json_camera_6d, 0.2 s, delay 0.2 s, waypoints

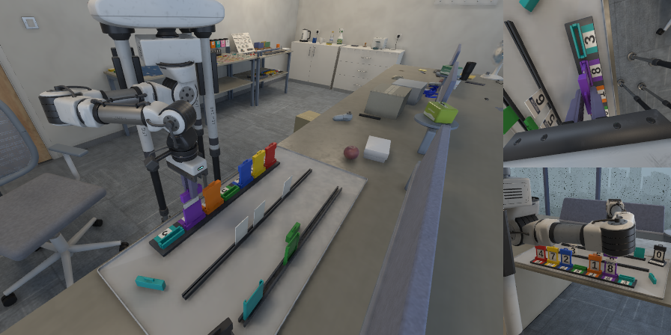R -172 69 655, -2 82 57, -79 -36 50, 13. Base. Camera 567, 2 -83 -56
{"arm": {"position": [-0.172, 0.069, 0.655], "rotation": [-0.615, 0.438, -0.656, -0.789, -0.365, 0.495], "gripper": 0.013}, "base": [0.000, 0.000, 0.000]}

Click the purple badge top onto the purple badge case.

{"arm": {"position": [-0.176, 0.081, 0.660], "rotation": [-0.613, 0.437, -0.658, -0.790, -0.365, 0.493], "gripper": 0.000}, "base": [-0.001, 0.000, 0.000]}
